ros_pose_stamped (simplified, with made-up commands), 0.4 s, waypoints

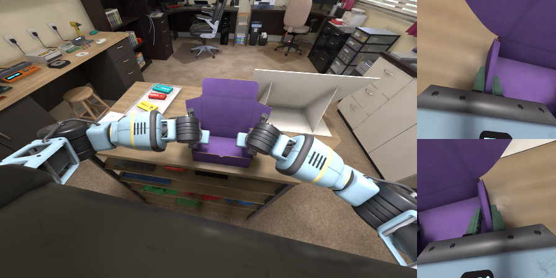R 538 -70 36, 55 4 -83, 3 -100 -3, 22. L 528 140 22, 52 3 -85, 6 -100 1, 9. Base. Head 12 51. Camera 158 17 503, 62 13 -78, 21 -98 0
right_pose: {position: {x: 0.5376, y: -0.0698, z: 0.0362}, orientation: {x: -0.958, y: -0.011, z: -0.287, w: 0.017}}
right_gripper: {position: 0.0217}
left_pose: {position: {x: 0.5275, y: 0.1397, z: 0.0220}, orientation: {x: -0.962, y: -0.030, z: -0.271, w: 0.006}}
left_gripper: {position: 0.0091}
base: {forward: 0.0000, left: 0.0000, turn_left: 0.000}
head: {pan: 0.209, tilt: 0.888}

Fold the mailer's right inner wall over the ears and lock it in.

right_pose: {position: {x: 0.5405, y: -0.0789, z: 0.0367}, orientation: {x: -0.960, y: -0.006, z: -0.281, w: -0.004}}
right_gripper: {position: 0.0134}
left_pose: {position: {x: 0.5280, y: 0.1403, z: 0.0167}, orientation: {x: -0.958, y: -0.029, z: -0.287, w: 0.006}}
left_gripper: {position: 0.0047}
base: {forward: 0.0001, left: 0.0000, turn_left: 0.000}
